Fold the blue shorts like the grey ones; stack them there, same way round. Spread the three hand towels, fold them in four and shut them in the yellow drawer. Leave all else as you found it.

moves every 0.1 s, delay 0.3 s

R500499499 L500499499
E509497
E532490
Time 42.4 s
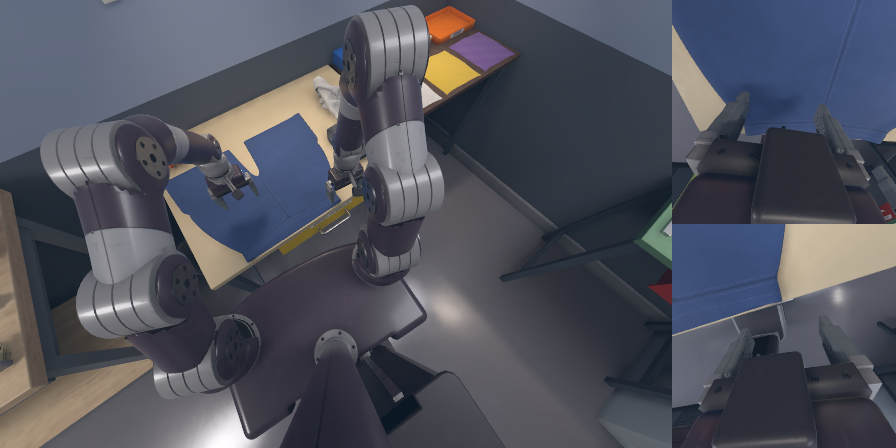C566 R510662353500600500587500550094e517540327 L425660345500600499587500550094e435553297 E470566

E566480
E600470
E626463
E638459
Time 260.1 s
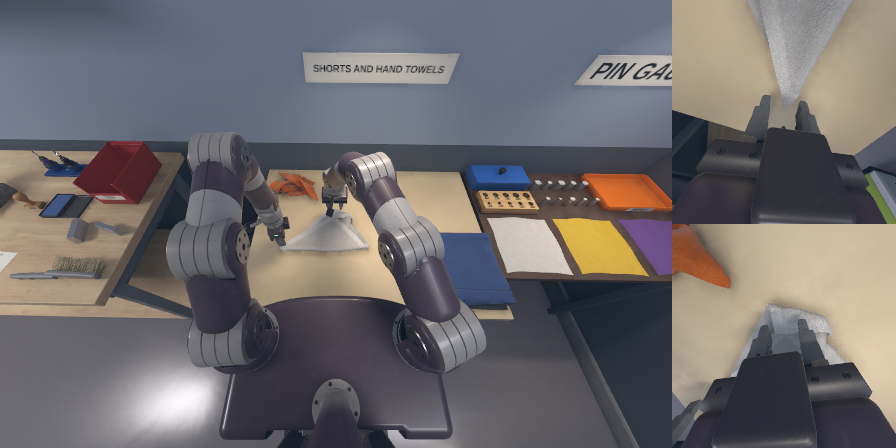C558 R502689394500598521600500499040e521584335 L451690355500600500518500402039e452567330 E500558

R500502500 L500502498501516500500
R500503500 L500502498500516500500
R500503500 L501503499500517501500
R501504499 L501504499500517501500
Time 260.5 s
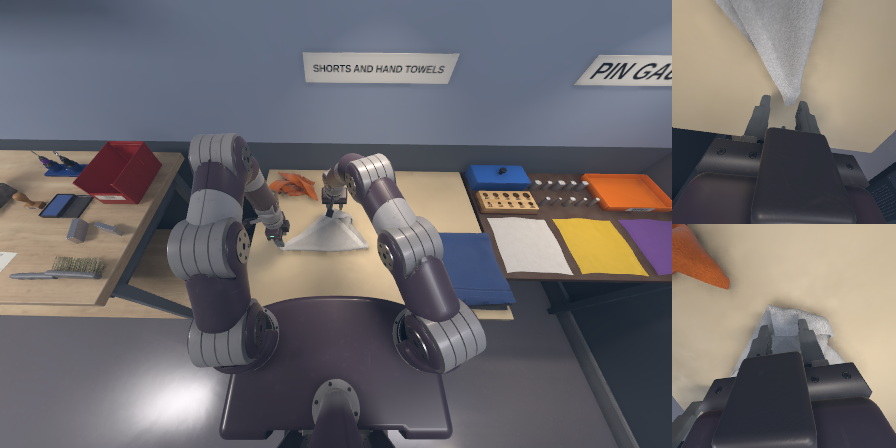C558 R502690394500598521600500499040e521585335 L450691355500600500494500400039e452568331 E500558

R501504499 L501505499500516500500
R500505499 L500507499500516500500
R500506499 L500508499500516500500
R500507499 L500509499500516500500
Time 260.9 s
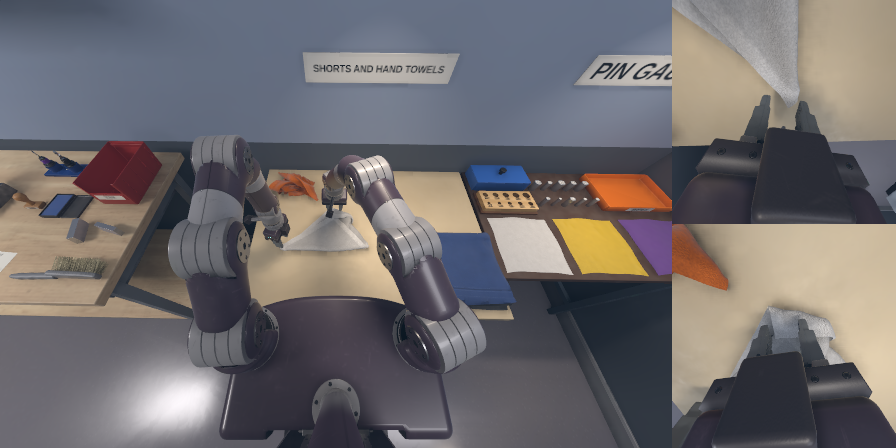C558 R502692394500598521600500499040e520586336 L450693355500600500469500405039e452569331 E500558

R501507499 L501510499501516500500
R500505500 L501509499501513500500
R500504500 L501506500500510500500
L500503499500506500500
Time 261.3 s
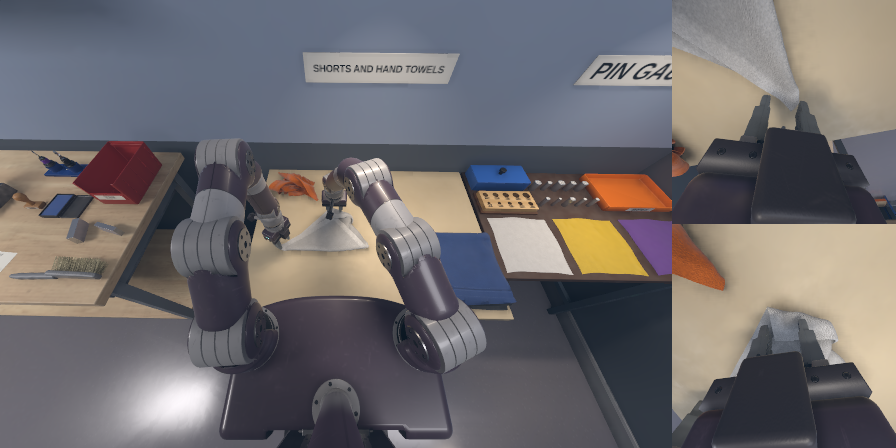C558 R502695394500598521600500499040e520589336 L450697355500600500448500415039e451572333 E500558

hold
L501499499
L501499499
hold
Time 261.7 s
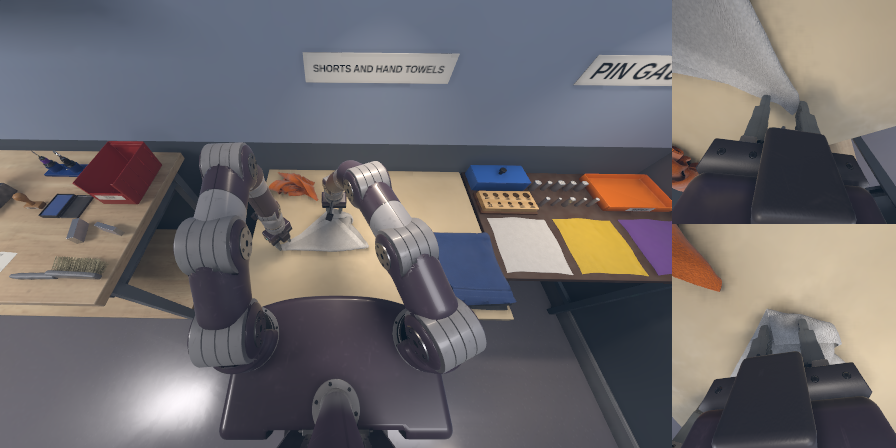C558 R502697394500598521600500499040e520591337 L450700355501600500435500424039e451575334 E500558

R501502499
R501504499
R501505499
R501504499
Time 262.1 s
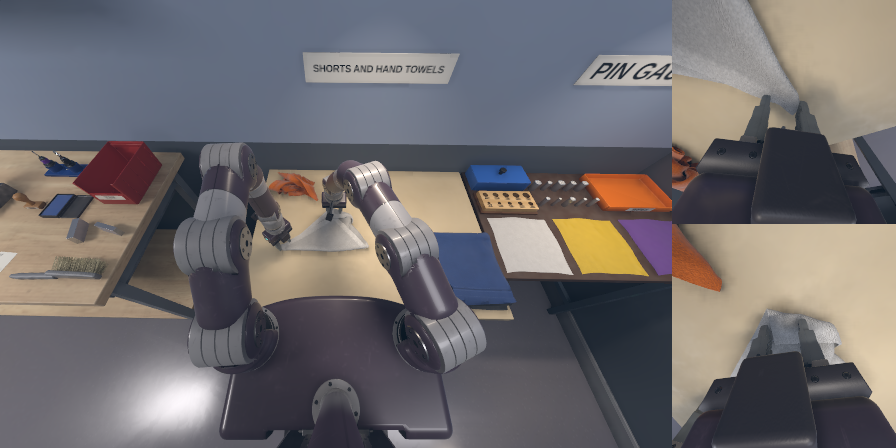C558 R502697394500598521600500499040e520591337 L450700355501600500435501424039e451575334 E500558

R500505499500499500497
R500505499500499500508
R501505499
R501503499
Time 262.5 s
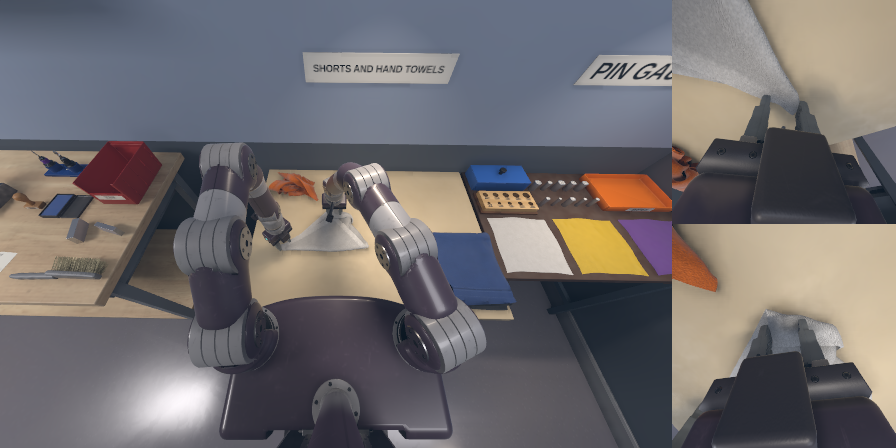C558 R502700394500598521600500499040e520593337 L450700355501600500435501424039e451575334 E500558

hold
R501498499
hold
hold
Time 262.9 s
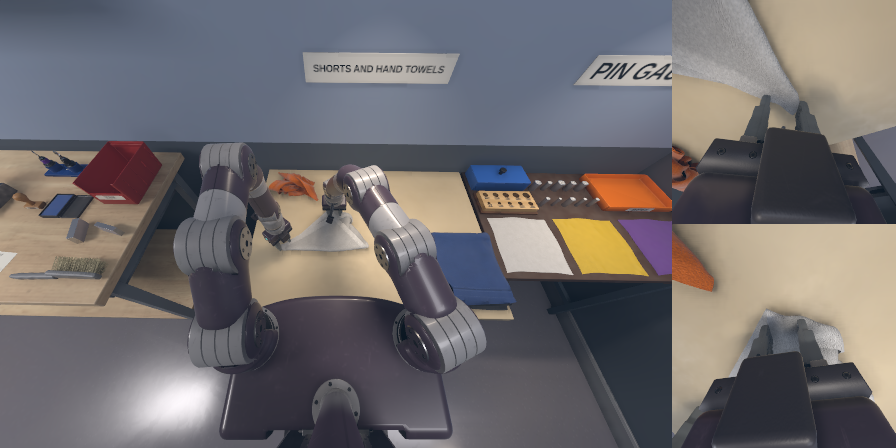C558 R502702394500598521600500500038e520595337 L450700355501600500435501424039e451575334 E500558

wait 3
L501500499
R500500499 L501502499
L500504499
L500505499
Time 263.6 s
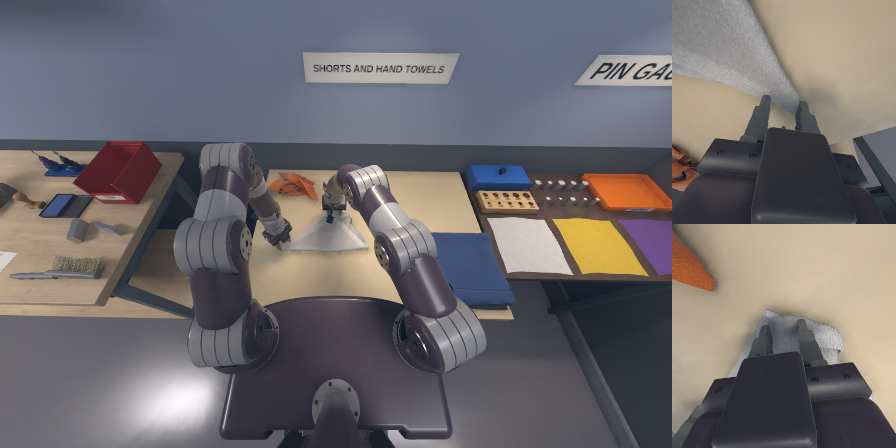C558 R502701394500598521600500500038e520594337 L450700355501600500435501424039e451575334 E500558

L501505499
L501505499
L500505499
L501499499
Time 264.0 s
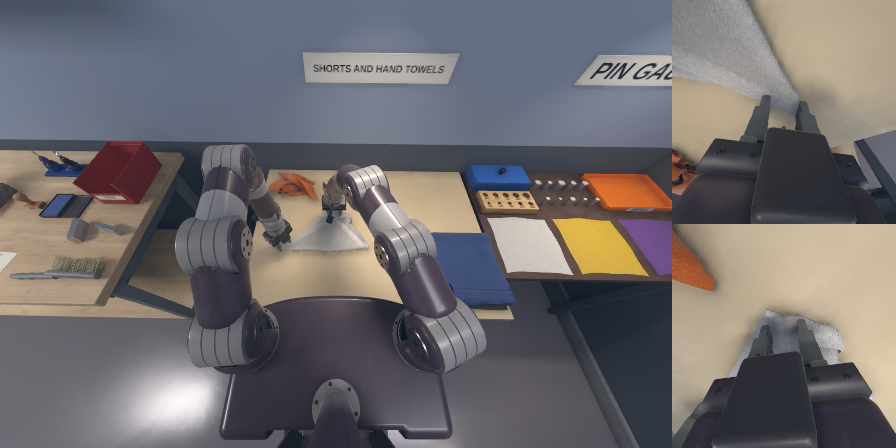C558 R502701394500598521600500500038e520595337 L450702355501600500435500424039e451577335 E500558

L501498499
hold
hold
hold
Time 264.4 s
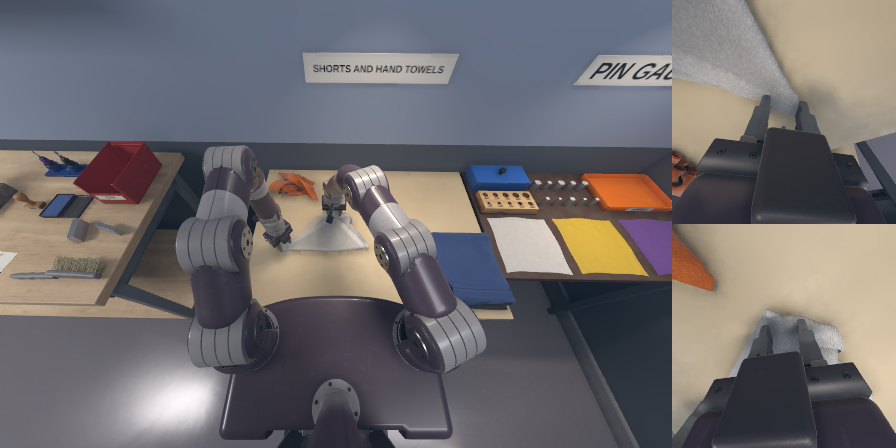C558 R502701394500598521600500500038e520595338 L450702355501600500435501424039e451578335 E500558

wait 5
R501500499500500500490 L500499500500500500490
R501500499500500500490 L500500500500500500490
R500500499500500500494
R500500499500500500504 L500499499500500500503
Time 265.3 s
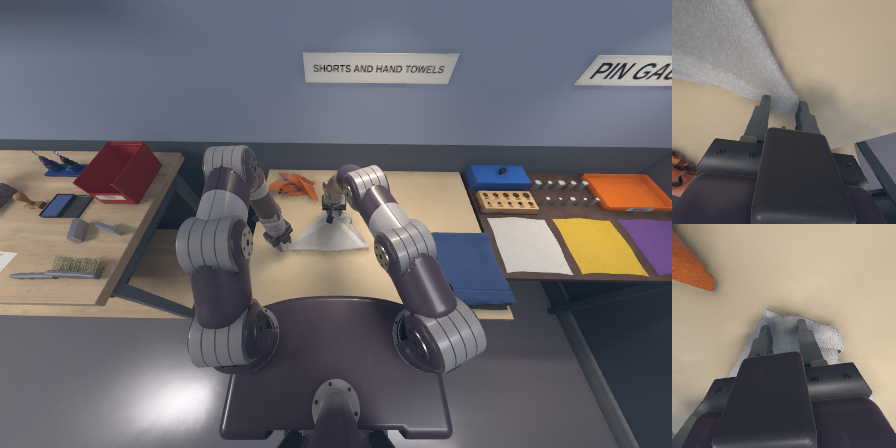C558 R502701394500598521600500500038e520595337 L450702355501600500435501424039e451578335 E500558

R501500499500500500493 L500499499500500500495
R501500499500500500490 L500500499
hold
R500500499500500500503
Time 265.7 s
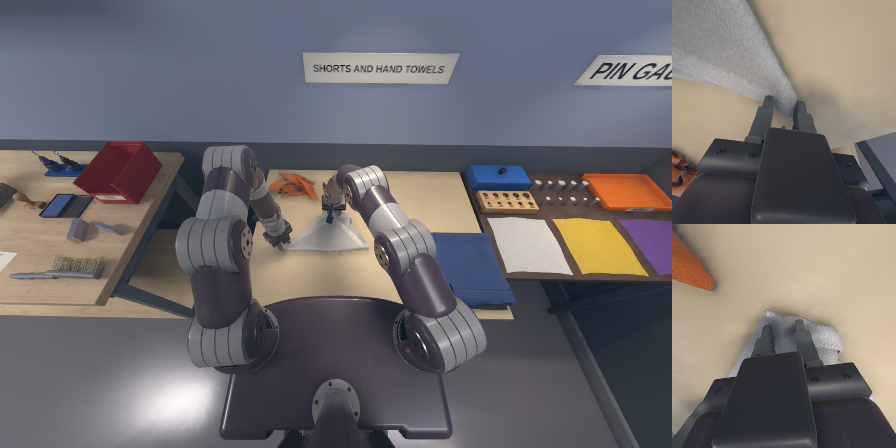C558 R502702394500598521600500500032e520595337 L450702355501600500435501424032e451578335 E500558

R501500499500500500495 L500499499500500501492
R501500499501500500490
L500500499
R500500499500500500503
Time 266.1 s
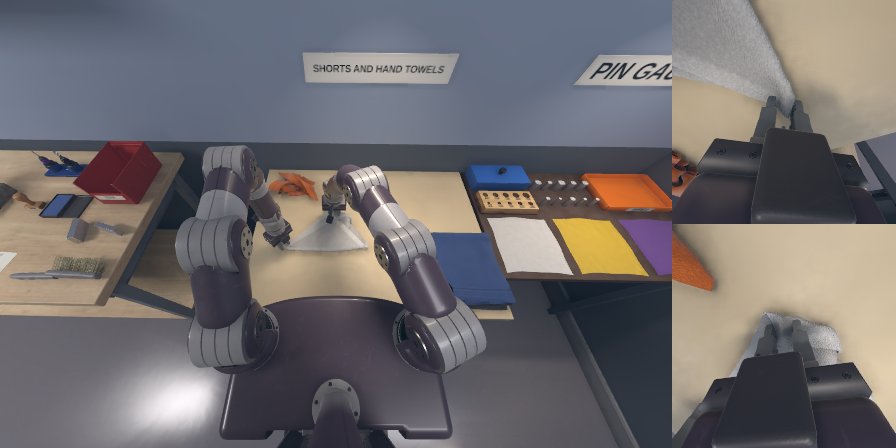C558 R502702394500598521600500500025e520595337 L450702355501600500435501424016e451578335 E500558

R500500499500500500495 L500500499500500500494
R500499499500500500491
hold
R501500499500500500503 L500499499
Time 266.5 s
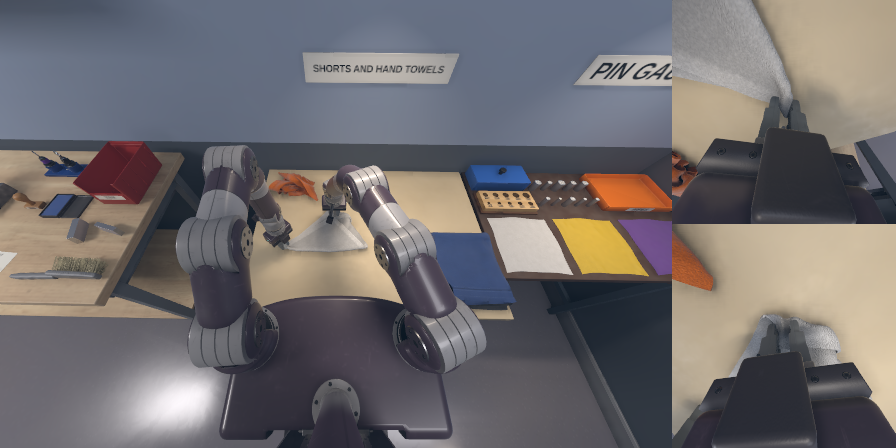C558 R502702394500598521600500500018e520595337 L450702355500600500435500424012e451578335 E500558

R501500499500500500495 L500499499500500500494
R501500499500500500494 L500500499500500500494
hold
hold
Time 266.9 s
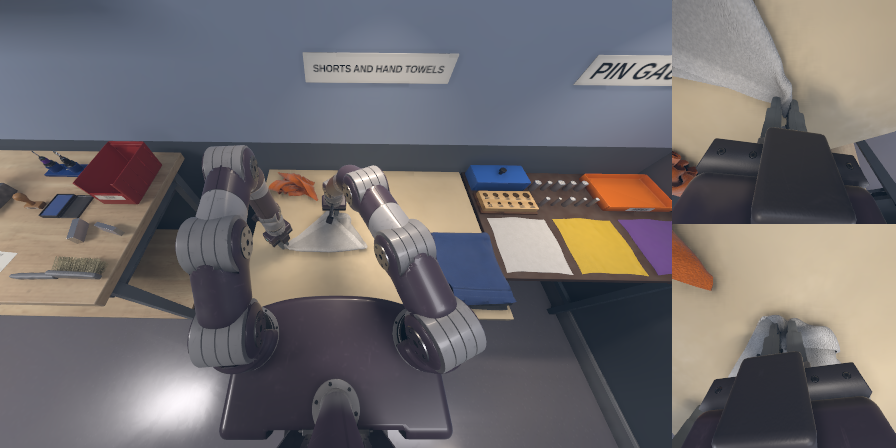C558 R502702394500598521600500500010e520595337 L450702355501600500435500424008e451578335 E500558

hold
R500500499500500500490
L500499500
hold
L500500499
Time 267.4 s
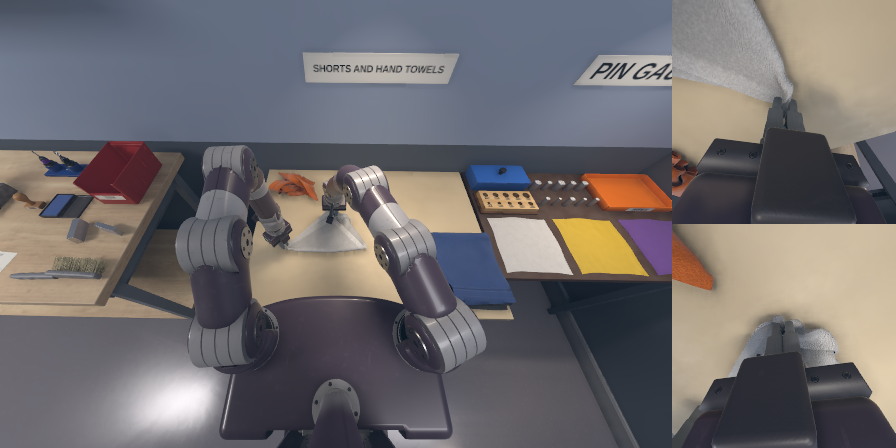C558 R502702394500598521600500500005e520595337 L450702355501600500435501424008e451578335 E500558

hold
hold
hold
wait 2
R502493498501497500500 L500494500501498500500
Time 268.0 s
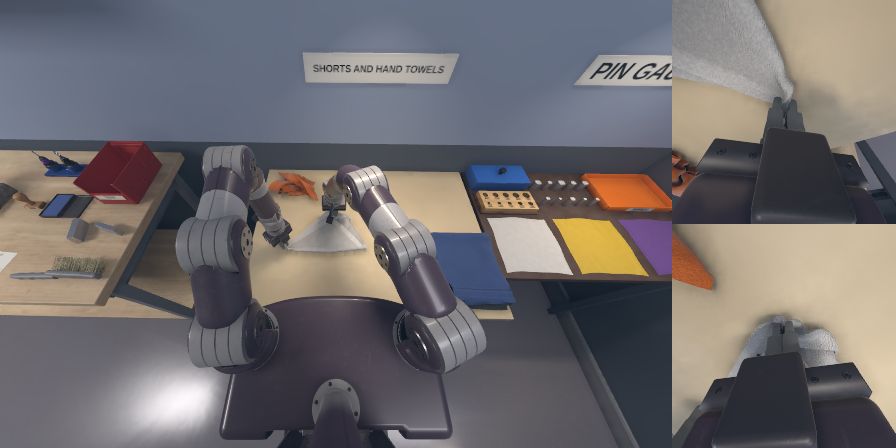C558 R502702394500598521600500500004e520595337 L450702355501600500435501424008e451578335 E500558

R504486498501493499500 L501488501501497500500
R506478498500488497500 L501481502501495501500
R508473497500485496500 L502476503502494501500
R509471497501484497500 L503474504502493500500
R509471497501483497500 L503473505502493500500
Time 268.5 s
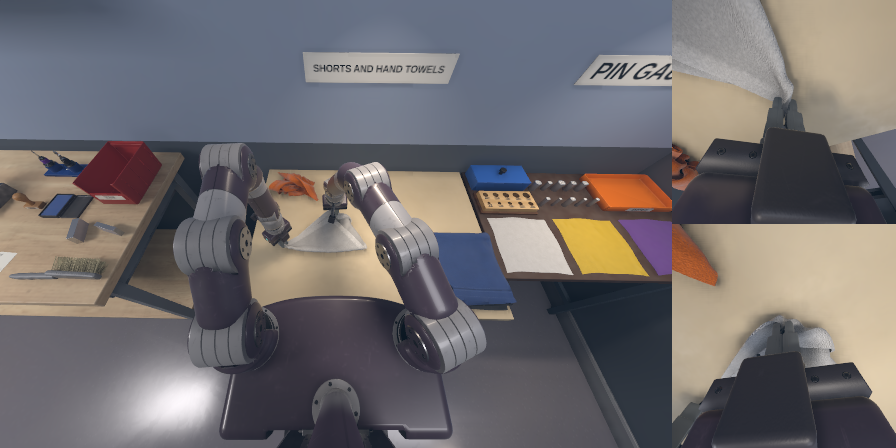C558 R503698393500598522600499507004e520592337 L450699355501600501438501422008e451576334 E500558

R510471497500483496500 L503473506502493500500
R510472496500484495500 L503473506502493500500
R511473496501484495500 L504473508504492499500
R512473496503484496500 L505473509505492499500
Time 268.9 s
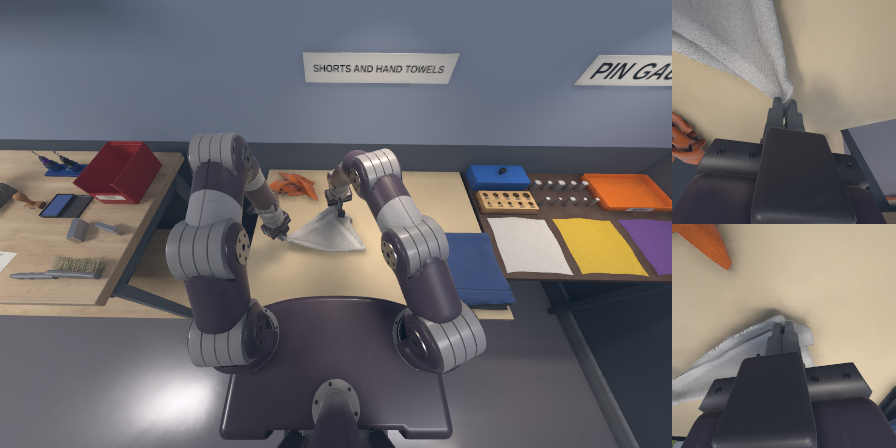C558 R506687393499597523595494531004e523581335 L451689358500600504445504416008e452567330 E500558

R513473496503484496500 L506472510506492498500
R514473496503484495500 L507472511506492498500
R514474496502484494500 L508472513506492498500
R514474495502484495500 L508471515506492499500
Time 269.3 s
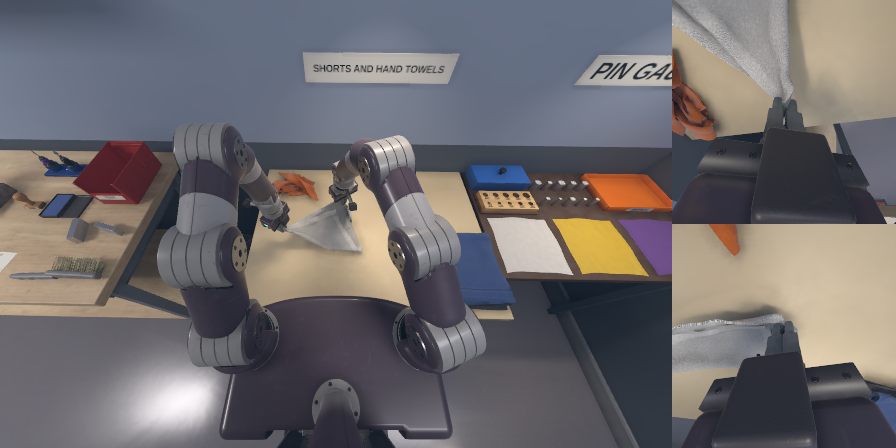C558 R511675391500597525585487551004e526571331 L453678361500599511455510411008e453559325 E500558

R515474495503484495500 L508470515506492499500
R515473495503484495500 L509470514506492498500
R515472494503484495500 L509470513506492498500
R514472494503484495500 L509469513506492498500
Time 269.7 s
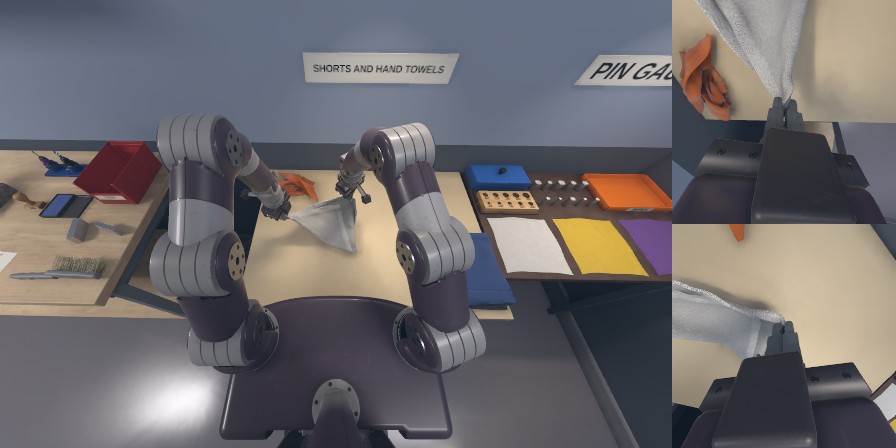C558 R516665390500596529570479569004e530561327 L456666367501598519466518408008e455551319 E500558

R514471494503485494500 L509468512506492498500
R514469494503485494500 L508467511507492498500
R514467494504485494500 L508466510507493498500
R513466494505486493500 L508465509507494498500
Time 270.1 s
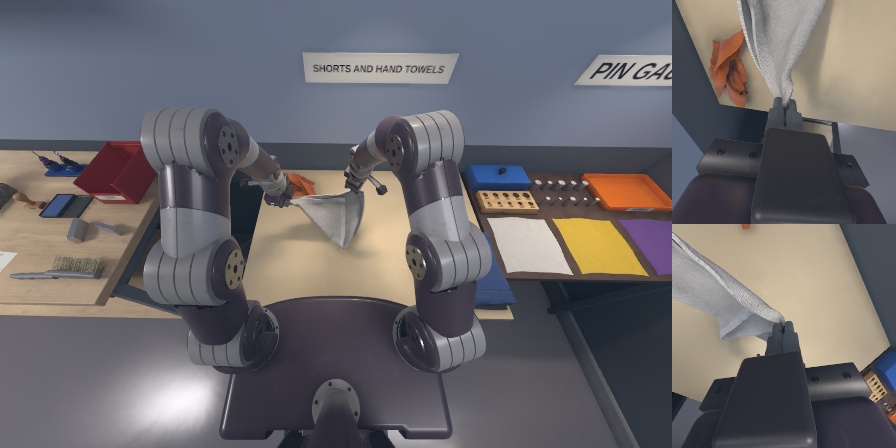C558 R522653388500594533550471582004e535552320 L459653373500596528478527406007e457545313 E500558

R513464493506486493500 L508463509508494497500
R513463493506486493500 L508463508508494497500
R512461493506486493500 L508461508508495497500
R512461493506486493500 L508461508507495497500
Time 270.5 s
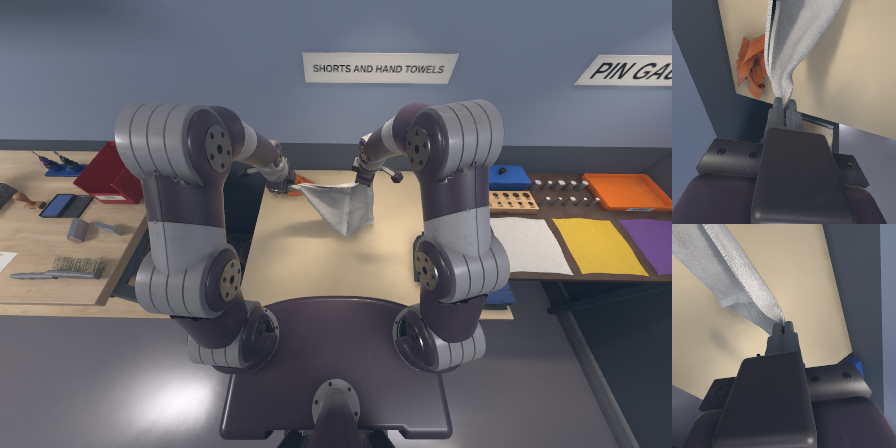C558 R528640386501592539529462588004e539543311 L462639378500593537488537408007e458540305 E500558

R510467493505488494500 L506467506506495498500
R507475494504491496500 L505475504505496499500
R504486497 L503486502
L501495500
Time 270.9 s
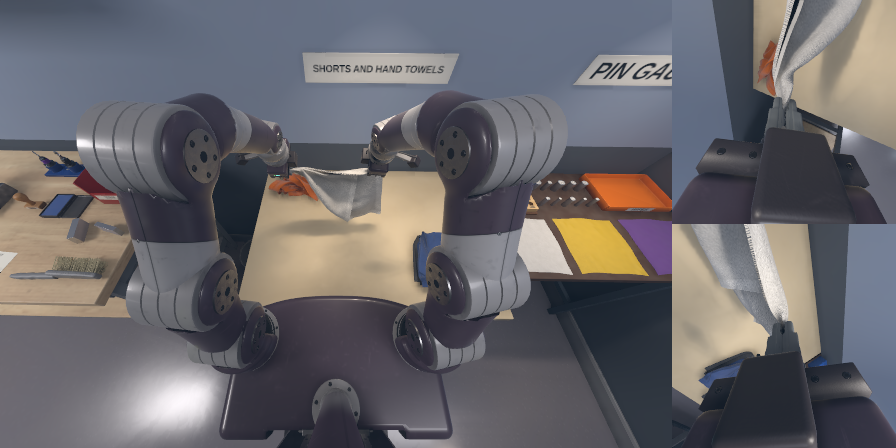C558 R533624383500588548507452588004e543535300 L465623382500588547497547412007e459535297 E500558

R500499500500499499500
hold
hold
hold
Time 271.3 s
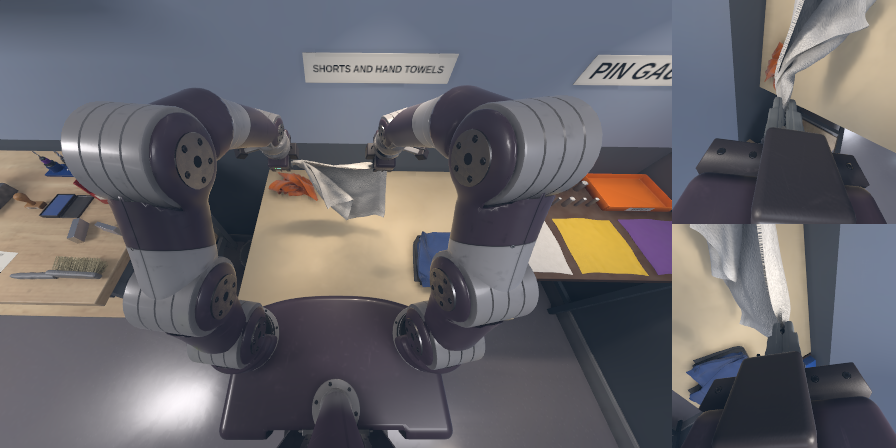C558 R534619383500587549501451587004e544533295 L466619383499587550499550413007e459534295 E500558

hold
hold
R499499498
L499499499
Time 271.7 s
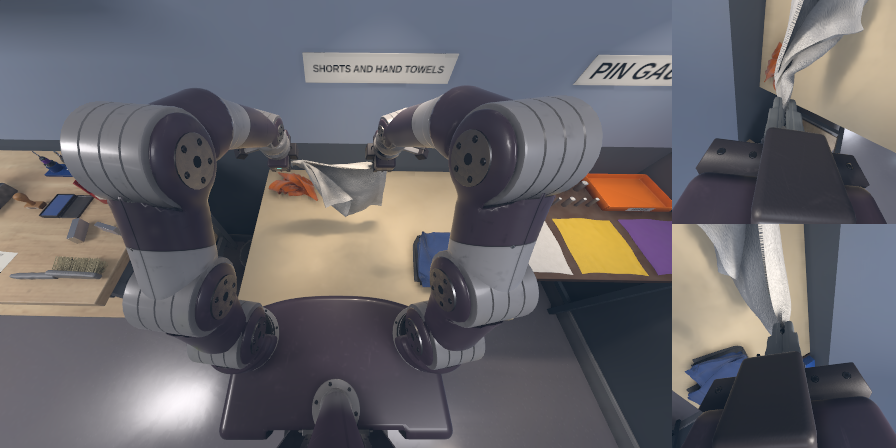C558 R534619382500587550500450587004e544533295 L466619383499587550499550413007e459534294 E500558

hold
hold
hold
hold
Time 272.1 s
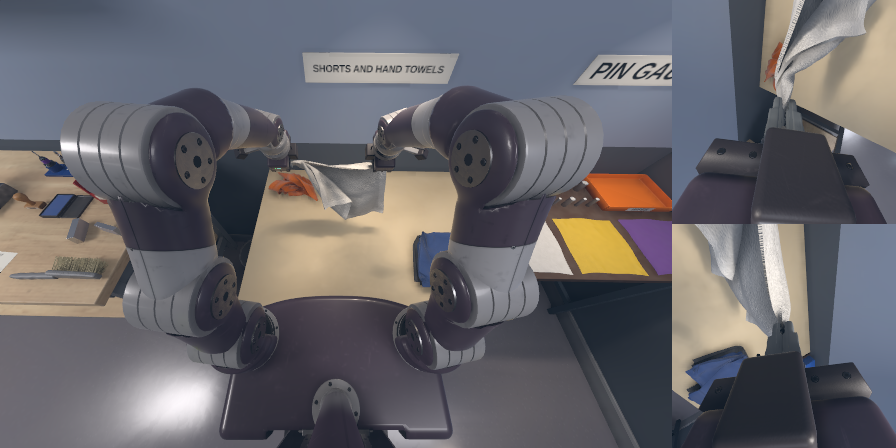C558 R534619382500587550500450587004e544533295 L466619383499587550499550413007e459534294 E500558

hold
hold
hold
hold
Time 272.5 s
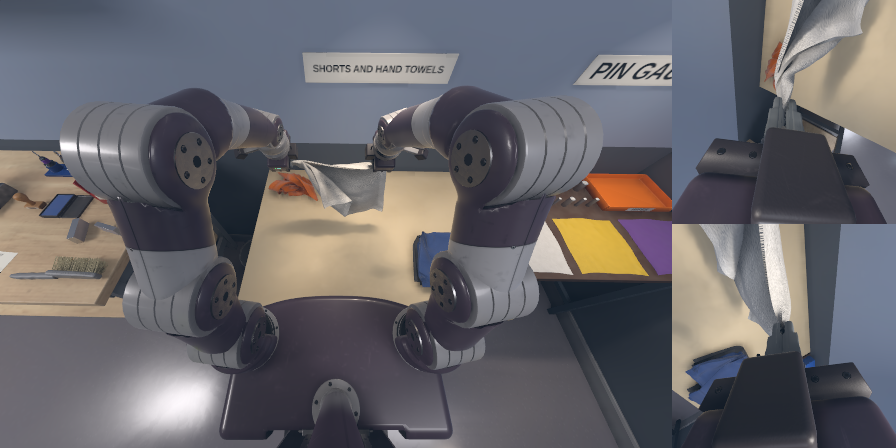C558 R534619382500587549501451587004e544533295 L466619383499587550499550413007e459534294 E500558

hold
hold
hold
hold
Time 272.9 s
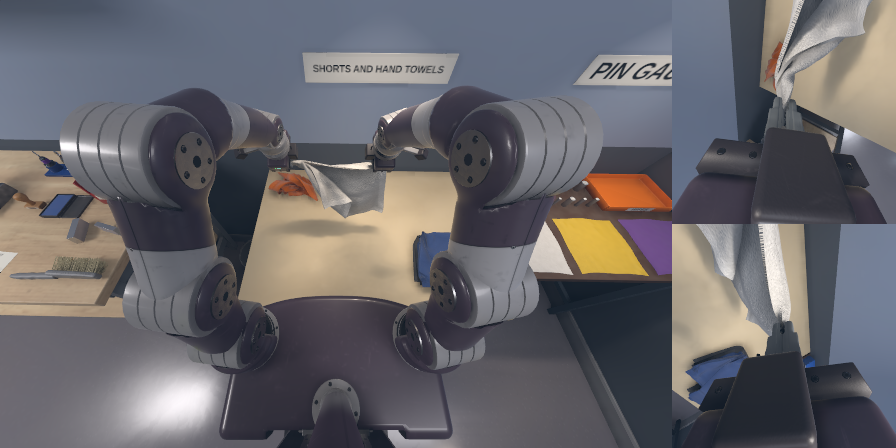C558 R534619382500587549501451587004e544533295 L466619383499587550499550413007e459534294 E500558

hold
hold
hold
hold
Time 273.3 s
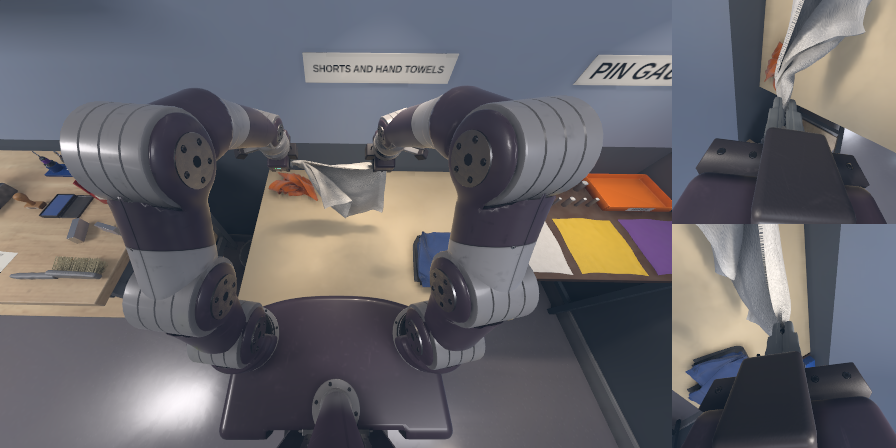C558 R534619382500587549501451587004e544533295 L466619383499587550499550413007e459534294 E500558

hold
hold
hold
hold
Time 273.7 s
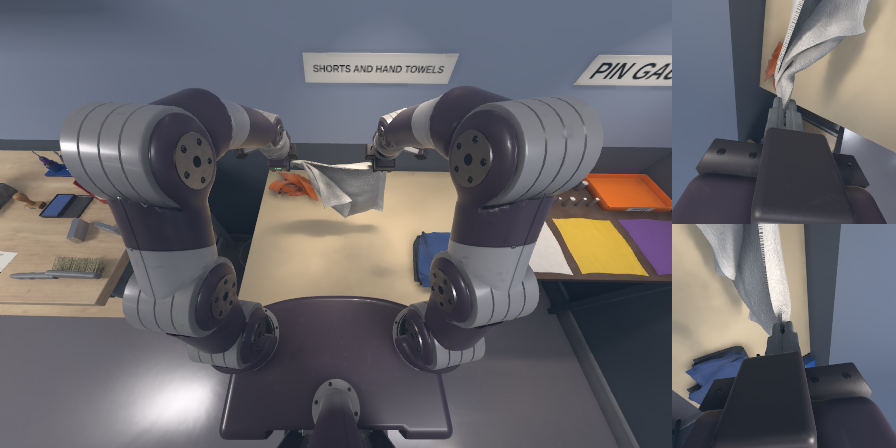C558 R534619382500587549501451587004e544533295 L466619383499587550499550413007e459534294 E500558

hold
hold
hold
hold
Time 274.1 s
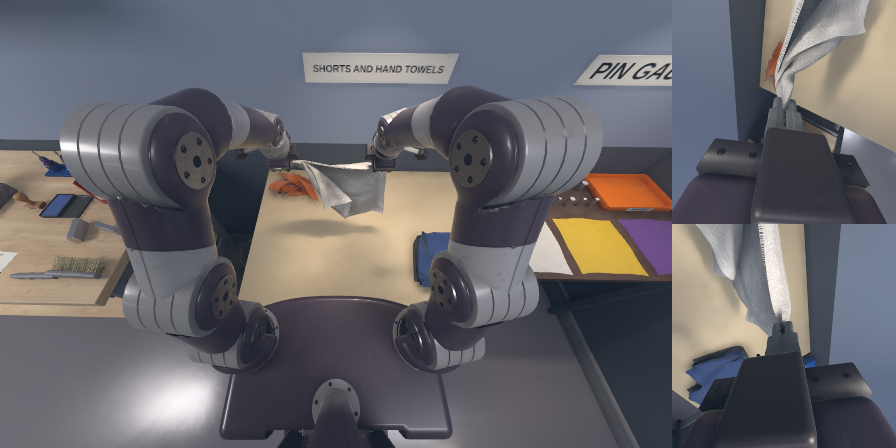C558 R534619382500587549501451587004e544533295 L466619383499587550499550413007e459534294 E500558

hold
hold
R501499488497500500500 L500500487498500499500
R502500475494500500500 L499500474494500499500
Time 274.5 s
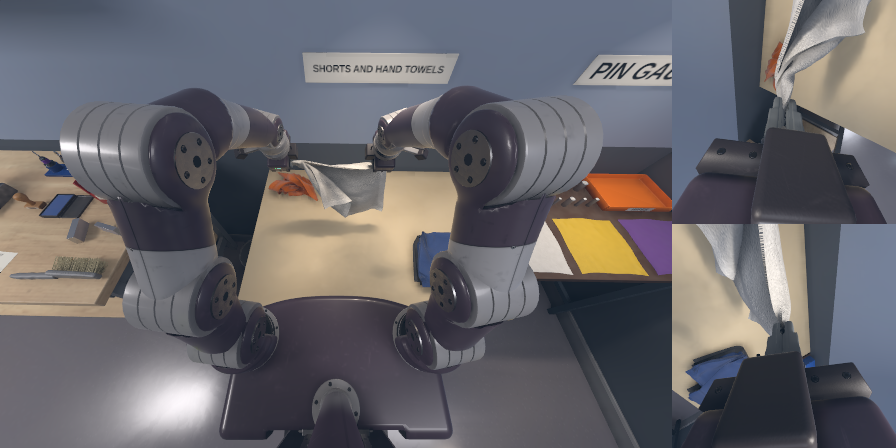C558 R534619382500587549501451587004e544533295 L466619383499587550499550413007e459534294 E500558

R502500462491500499500 L498500461491500500500
R502500454489500499500 L498500453489500500500
R502501451487499500500 L499501450487500499500
R502502451486499500500 L499502451486500499500
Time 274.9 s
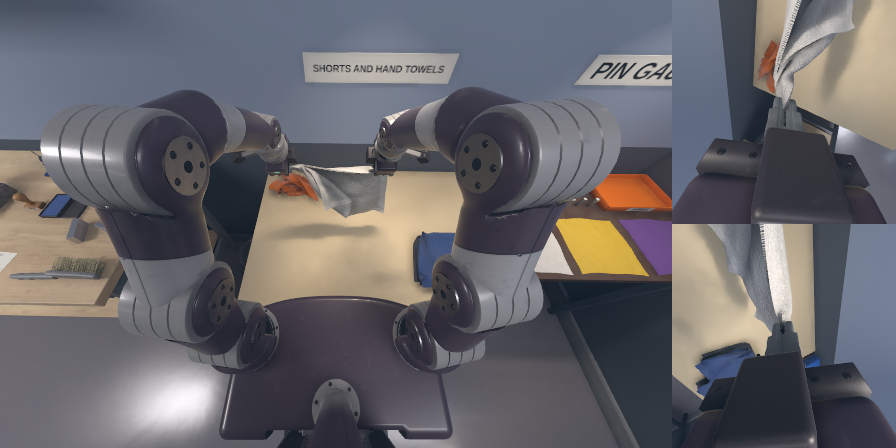C558 R534619375500589545501455589004e545532292 L466619376500589545500545411007e458532291 E500558

R502504451486500499500 L499504452487500500500
R502507450487500499500 L499507450488500500500
R501513448488500500500 L500513447488500500500
R500519448489500500500 L500519448489500500500
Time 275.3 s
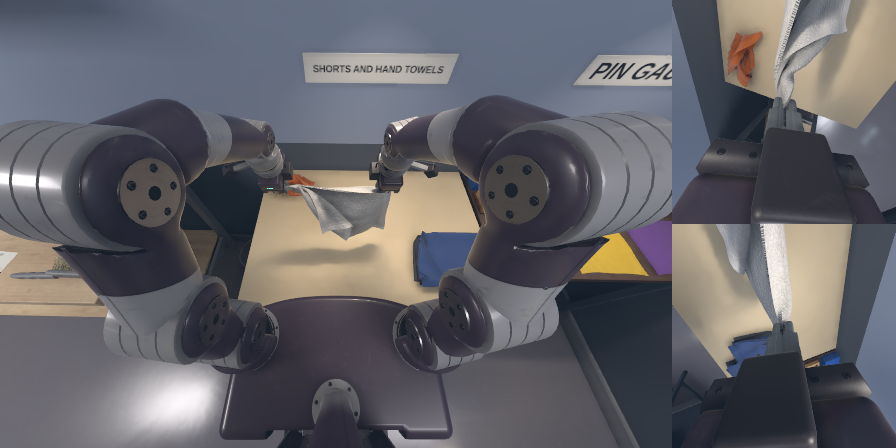C558 R535620356500596529500471596004e546529283 L465620356501596529500529404006e457530282 E500558

R500524457490500500500 L500525458490500500500e500498497
R500529472490500500500 L500529472490500500500e502500512
R500535493492500500500 L500534492492500500500e505505531
R500540509495500500500 L500539509495500500500
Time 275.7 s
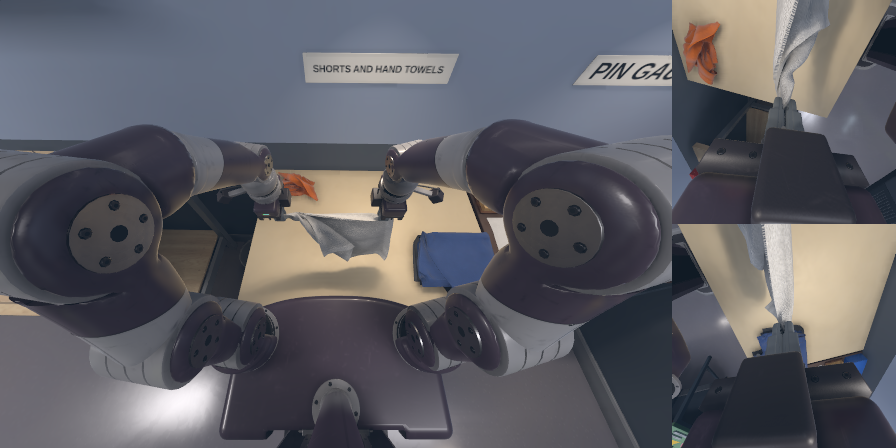C558 R535626336500599515501485599004e548528274 L465626336500599515500515401006e456528273 E500558

R500542519497500500500 L500542519
R500541523 L500541523498499500500
R501538525 L500538525
R500535527500500500500 L500535527500500500490
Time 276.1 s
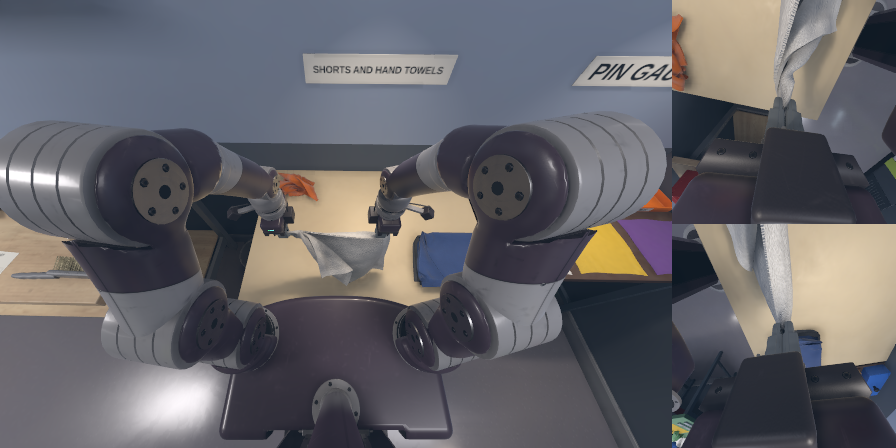C558 R535642334500600505501495600004e545530285 L465642334500600505499505400006e458531283 E500558

R500532530 L500532530
R500531532 L500531533
R500530534 L500530534
R500529535 L500529535
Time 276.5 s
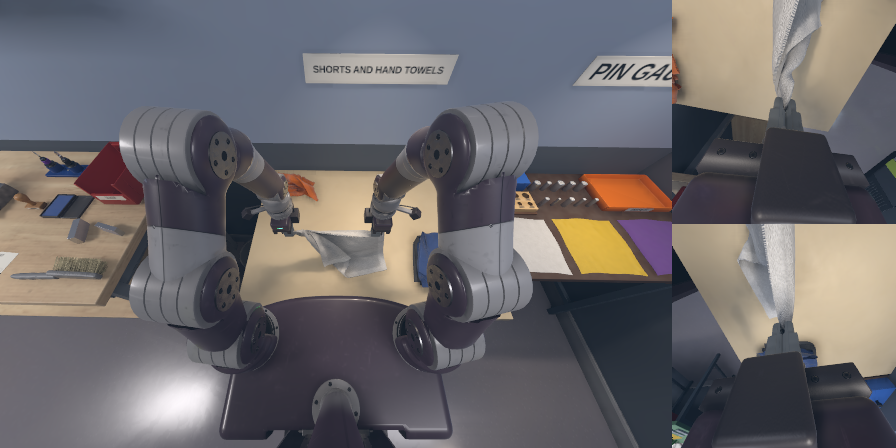C558 R535658344500600503501497600004e542540305 L465658344500600502500502400005e460540304 E500558

R501529535 L500529534
R501530534 L500530534
R500530533 L500530534
R500530533 L500530533
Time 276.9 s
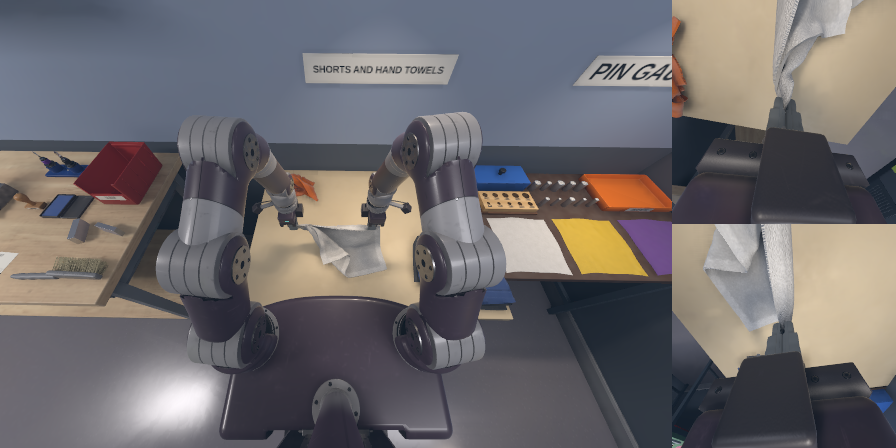C558 R535671358500600503501497600004e540552320 L465671359500600502499502400005e461552319 E500558

R500530533 L499530533
R500530534 L500529534
R500528535 L500528535
R501527534 L500527534
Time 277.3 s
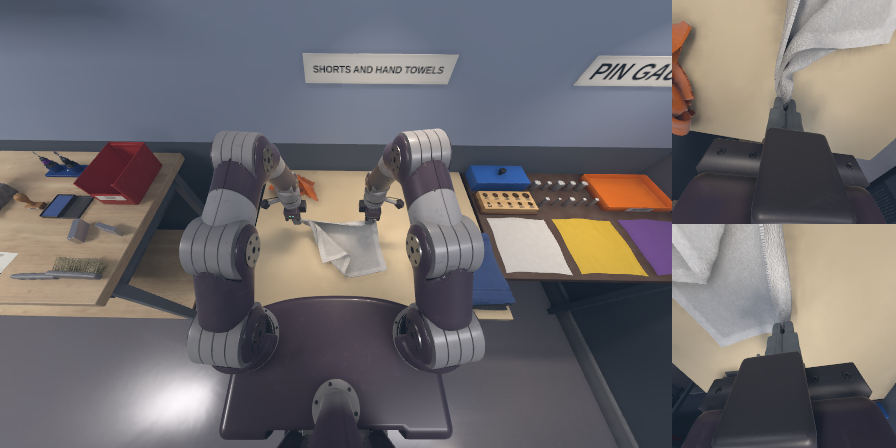C558 R535684372500600502501498600004e540566331 L465685372500600502499502400005e461567331 E500558

R501522529 L500522530
R500515522 L500514523
R500506512 L500506512
R500501504
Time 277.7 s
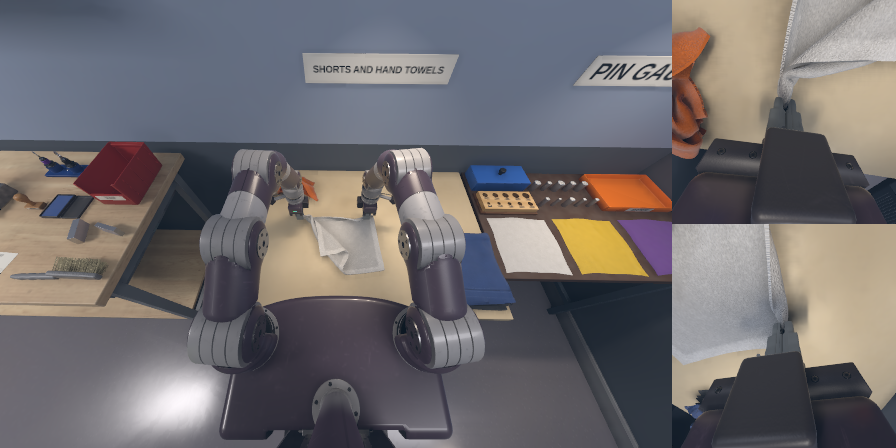C558 R535697386500600502501498600004e540583339 L465697386500600502500502400005e461584339 E500558

hold
hold
hold
hold
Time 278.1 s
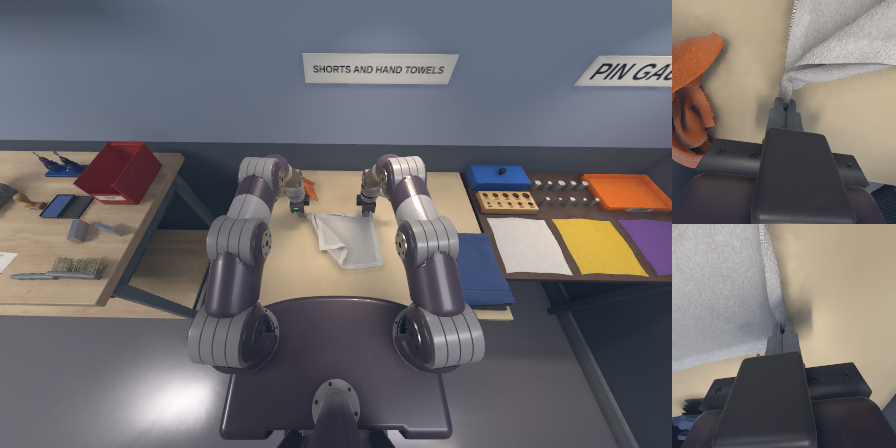C558 R535700391500600504501496600004e540591342 L465700391500600504500504400005e461591341 E500558

R500499500 L500499500
L500499501
hold
R500499499
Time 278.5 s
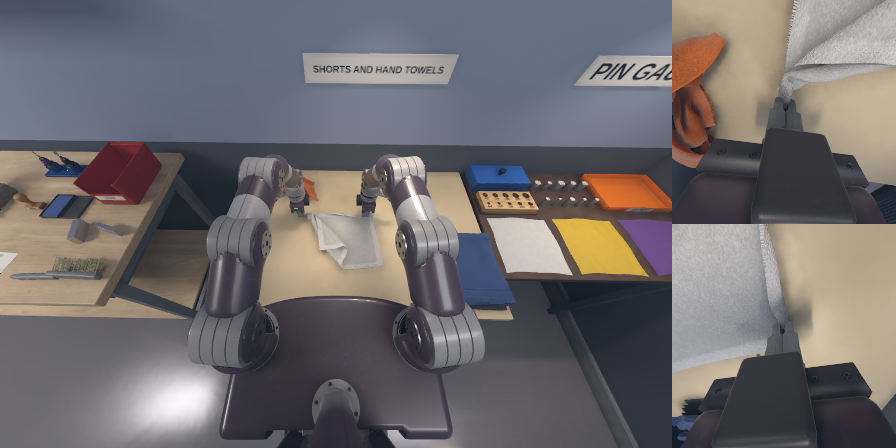C558 R535700391500600504501496600004e540591342 L465700391500600504500504400005e461591341 E500558

hold
hold
L500499499500500500535
hold
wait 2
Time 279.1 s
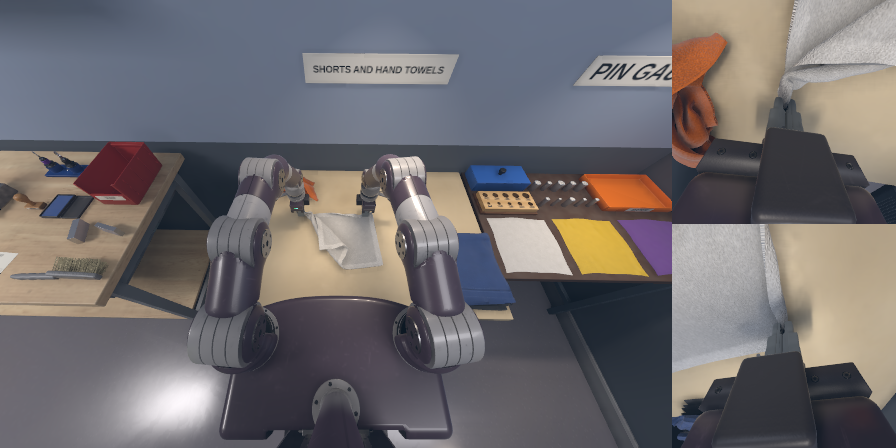C558 R535700391500600504501496600004e540591342 L465700391500600504500504400005e461591342 E500558

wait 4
L500499498
hold
hold
hold
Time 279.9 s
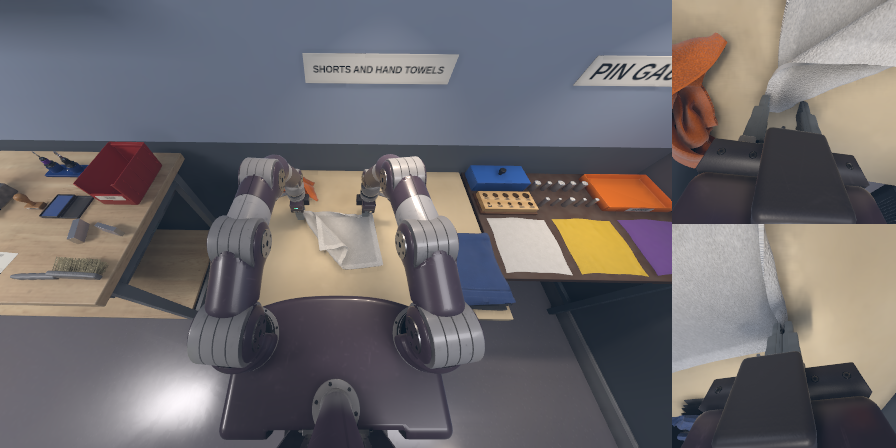C558 R535700391500600504501496600004e540591342 L465700391500600503500503400040e461591342 E500558

L498487498499499500500
L496475497498497500500
L498472494498494500500
L502476489498490500500
L511482479498487500500
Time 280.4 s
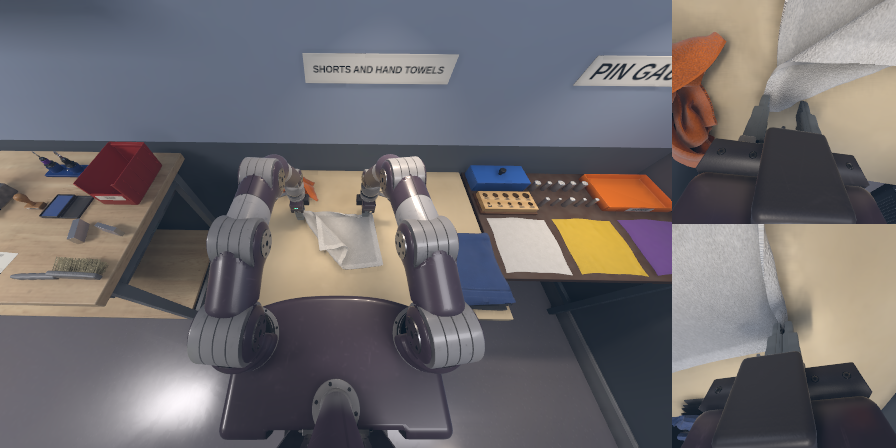C558 R535700391500600504501496600004e540591342 L465698391500600503500503400040e461590341 E500558

L520487470499484500500
L527491462499483500500
L530493459500483500500
L529496460500484500500
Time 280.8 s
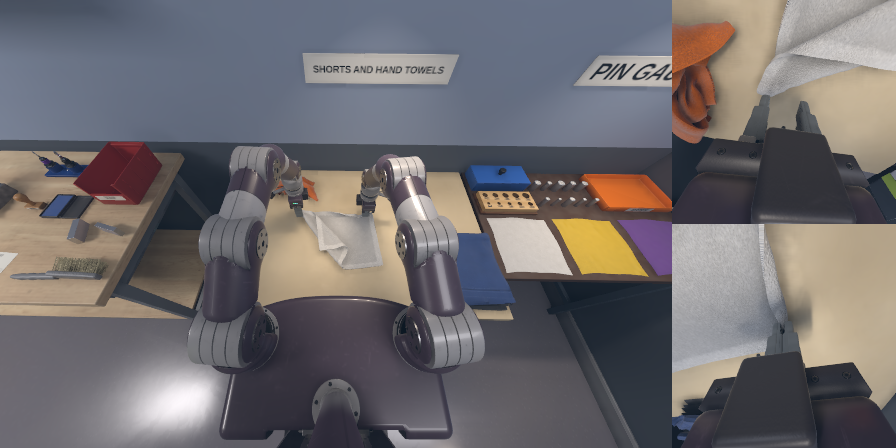C558 R535700391500600504501496600004e540591342 L466688386500600501513501401040e462580338 E500558

L527498464499484499500
L523503468499483499500
L521507471499483499500
L520511474499483499500
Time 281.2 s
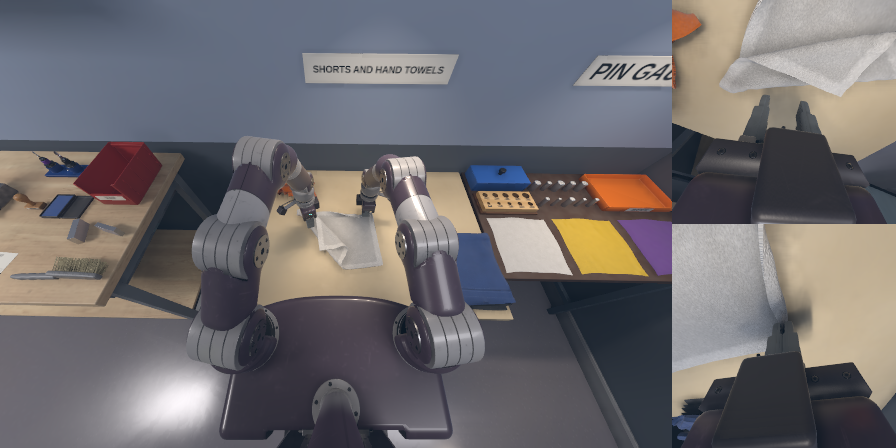C558 R535700391500600504501496600004e540591342 L477686371499600501537501407040e469570332 E500558

L519513476499484500500
L515513480500486500500
L511511486500490499500
L506506492500495499500
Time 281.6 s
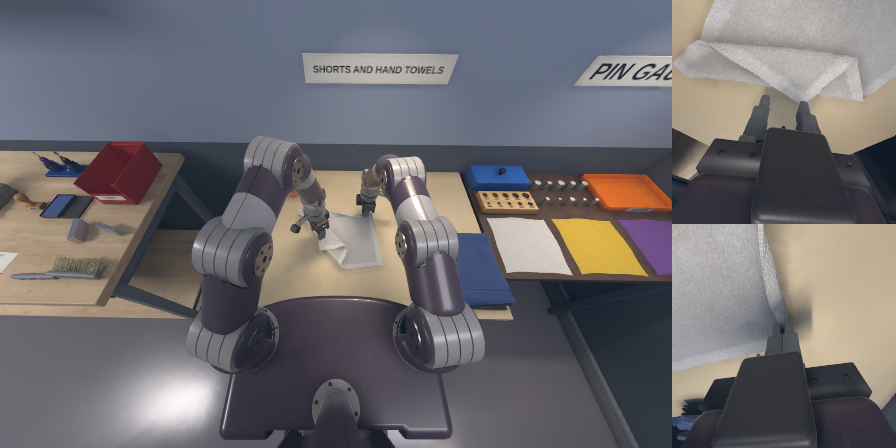C558 R535700391500600504501496600004e540591342 L486688359500600500559500419040e476569328 E500558

hold
L500499498500500500500
hold
hold
